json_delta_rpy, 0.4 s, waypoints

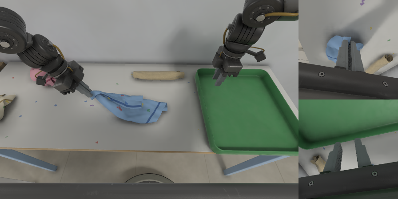R 518 -271 141, 0 0 -100, -100 2 0, 26. L 468 237 119, -1 -39 -92, 100 -2 0, 3. Base. Head 0 55. Camera 122 0 569, 57 0 -82, 0 -100 0

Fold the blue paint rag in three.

{"right": {"position": {"x": 0.0, "y": -0.1, "z": -0.1}, "rotation": {"roll": -0.1, "pitch": -0.1, "yaw": 0.0}}, "left": {"position": {"x": 0.9, "y": 53.8, "z": -40.7}, "rotation": {"roll": 1.7, "pitch": 0.1, "yaw": -0.1}, "grip": 0.04}}
